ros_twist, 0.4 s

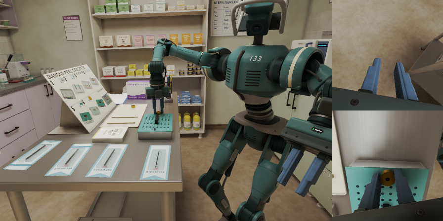R 428 -224 56, 0 0 -100, -94 33 0, 23. L 516 436 110, 64 -3 -77, -6 -100 -1, 24. Base. Camera 875 575 367, -50 -81 -32, -85 53 -3

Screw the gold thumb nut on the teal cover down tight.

right_twist: {linear: {x: 0.000, y: 0.000, z: 0.001}, angular: {x: 0.00, y: 0.00, z: 0.97}}
right_gripper: {position: 0.034}
left_twist: {linear: {x: 0.000, y: 0.000, z: 0.000}, angular: {x: 0.00, y: 0.00, z: 0.00}}
left_gripper: {position: 0.024}
cmd_vel: {linear: {x: 0.000, y: 0.000}, angular: {z: 0.000}}
